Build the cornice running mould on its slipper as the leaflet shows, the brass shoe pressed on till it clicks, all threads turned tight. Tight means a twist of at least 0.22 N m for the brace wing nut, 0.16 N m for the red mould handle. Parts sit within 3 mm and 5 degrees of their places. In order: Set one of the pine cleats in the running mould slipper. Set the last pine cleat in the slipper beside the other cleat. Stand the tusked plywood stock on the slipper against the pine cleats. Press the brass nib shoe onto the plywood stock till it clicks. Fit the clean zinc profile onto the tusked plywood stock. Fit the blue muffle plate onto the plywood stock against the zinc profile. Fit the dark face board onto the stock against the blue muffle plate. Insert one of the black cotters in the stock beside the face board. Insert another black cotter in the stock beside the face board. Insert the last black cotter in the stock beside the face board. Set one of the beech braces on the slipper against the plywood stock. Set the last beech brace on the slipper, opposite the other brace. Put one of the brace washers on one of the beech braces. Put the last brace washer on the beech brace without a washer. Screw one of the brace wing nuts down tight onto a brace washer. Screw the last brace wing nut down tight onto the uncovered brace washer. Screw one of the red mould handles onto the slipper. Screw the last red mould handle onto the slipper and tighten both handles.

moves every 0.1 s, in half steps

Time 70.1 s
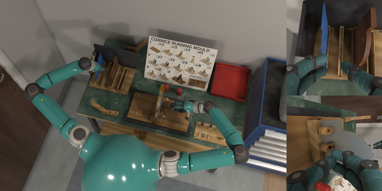C564 R532895419418552523450415514000t500495645i512503646m488503646e602847338 L415887485510590543597502474020t500519645i512482647m488482647e350829414

R601496472500498500500 L456506530
R597500473 L476504516499500498500
R589498476
R572498481
R551500487
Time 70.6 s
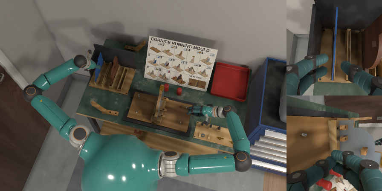C564 R555895412418552522450415514000t500495645i512503646m488503646e602841328 L410887488511590543596500473020t500519645i512482647m488482647e348830412

R526500494
R507500497
hold
hold
L503518507t500497500i500503500m500503500
L503534514501500502500t500495499i500504499m500504499
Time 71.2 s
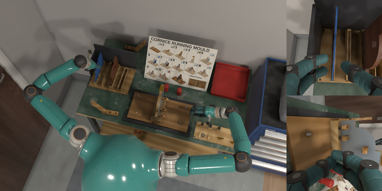C564 R557895412418552522450415514000t500495645i512503646m488503646e602840327 L410889488511590543596501473019t500519645i512483647m488482647e349830413

L505538518t500497500i500502500m500503500e510504515
L505534518t500495498i500505498m500505498e512500515
L503528514t500500501i500500501m500501500e509504512
L504522509
L502508506t500502501i500498501
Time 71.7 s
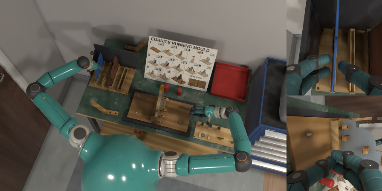C564 R557895412418552522450415514000t500495645i512503646m488503646e602841327 L411897492510590543596501473012t500515645i512485647m488486646e351832416

hold
hold
Lm500499500
Lt500496500i500505500m500504500
Lt500495500i500506500
Lt500495500
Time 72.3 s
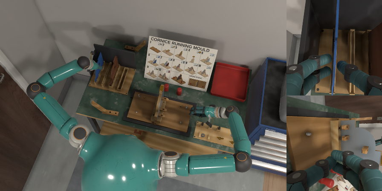C564 R557895412418552522450415514000t500495645i512503646m488503646e602840327 L412897492511590543596501473006t500512646i512489647m488488646e351832417

Lt500495500i500506500m500505500
Rm500498500 Lt500495500i500506500
Lt500495500m500505500
Rt500501499 Lt500499500i500502499m500502500
Ri500499500 Lt500491495i500508496m500506497
Rm500499499 Lt500482490i500515492m500513493
Lt500476485i500520489m500518490
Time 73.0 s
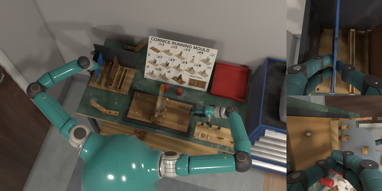C564 R557895412418552522450415514000t500495644i512503646m488503646e602840327 L411897492510590543596501473000t500508645i512493647m488493646e351832417

Ri500498499m500499499 Lt500477486i500519490m500517491
hold
Lt500478487
Li500519490
hold
L500498500
L500490500
L500480500
L500468500
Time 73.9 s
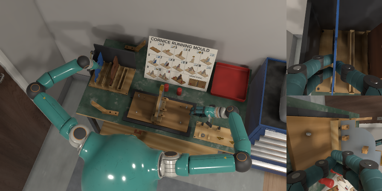C564 R557895412418552522450415514000t500495644i512503646m488503646e602840327 L411895493510590543596502473000t500507645i512493647m488493646e351831416

L500460500
L500464500
L500476500
hold
hold
